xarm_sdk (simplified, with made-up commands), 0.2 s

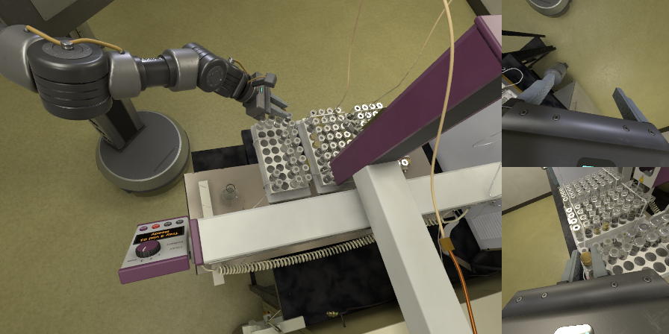R 707 110 1144, 69 45 -56, 55 -84 0, 21. L 498 538 1287, 0 0 -100, 0 100 0, 110. Camera 794 -339 1769, -10 37 -92, 83 54 12
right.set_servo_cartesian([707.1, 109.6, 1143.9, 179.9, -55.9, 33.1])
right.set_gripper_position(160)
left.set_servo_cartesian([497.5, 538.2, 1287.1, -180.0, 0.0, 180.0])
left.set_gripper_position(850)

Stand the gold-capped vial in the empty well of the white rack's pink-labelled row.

right.set_servo_cartesian([707.0, 109.7, 1137.9, 179.9, -56.0, 33.1])
right.set_gripper_position(0)
left.set_servo_cartesian([497.6, 538.4, 1287.0, -180.0, 0.0, 180.0])
